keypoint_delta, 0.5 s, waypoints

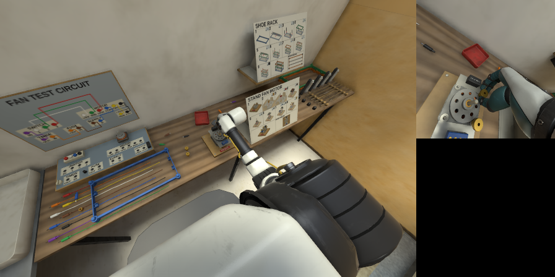R 82 659 543, 0 100 0, -33 0 94, 15, tips 15 32 124, 24 62 125, 6 62 125, -10 41 57, -22 41 51. Base. Head -29 55. Camera 1553, 0 82 57, 100 0 0

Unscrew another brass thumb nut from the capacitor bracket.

R500500501473501493527501507t501496500i500504500m500504500r500499501l501499501 B500500500
